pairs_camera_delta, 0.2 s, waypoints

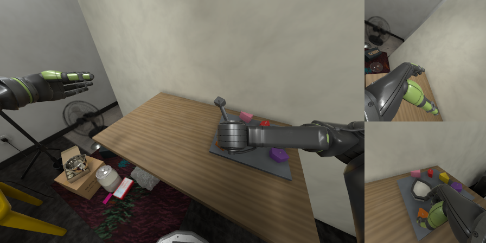R 185 54 511, -16 28 95, 95 -20 22, 33, tips 15 14 124, 15 80 125, 6 43 75, -10 40 66, -21 39 60. L -299 -144 385, 78 -33 54, 62 29 -73, 96, tips 15 12 123, 21 -106 124, 4 -106 125, -13 -107 122, -28 -104 102. Base. Camera 459, -1 -77 -63

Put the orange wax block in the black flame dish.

R: position x=+0 y=+8 z=+5 rotation rx=-0.3 ry=+0.6 rz=-0.2 grip=+1 thumb thumb_x=+0 thumb_y=+0 thumb_z=+0 index index_x=+0 index_y=+0 index_z=+0 middle middle_x=+0 middle_y=+0 middle_z=+0 ring ring_x=+0 ring_y=+0 ring_z=+0 little little_x=+0 little_y=+0 little_z=-1 | L: position x=+1 y=+0 z=+0 rotation rx=-0.1 ry=+0.1 rz=+0.0 | base forward=+0 left=+0 turn_left=+0.0
